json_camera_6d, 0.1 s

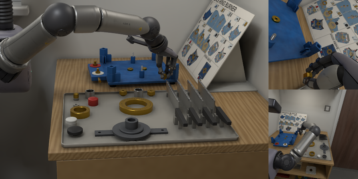R 103 -49 1507, -2 94 35, 73 -22 64, 8, tips 13 29 104, 20 50 106, 5 48 105, -9 36 47. Base. Camera 549, 2 -93 -36
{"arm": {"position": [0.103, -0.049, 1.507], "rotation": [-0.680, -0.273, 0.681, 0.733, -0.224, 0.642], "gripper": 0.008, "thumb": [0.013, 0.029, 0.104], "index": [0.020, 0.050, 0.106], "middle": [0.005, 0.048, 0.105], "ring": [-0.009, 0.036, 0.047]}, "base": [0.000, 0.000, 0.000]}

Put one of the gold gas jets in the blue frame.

{"arm": {"position": [0.101, -0.055, 1.510], "rotation": [-0.705, -0.266, 0.658, 0.709, -0.233, 0.665], "gripper": 0.000, "thumb": [0.015, 0.045, 0.098], "index": [0.017, 0.038, 0.101], "middle": [0.005, 0.043, 0.103], "ring": [-0.008, 0.035, 0.047]}, "base": [0.000, 0.000, 0.000]}
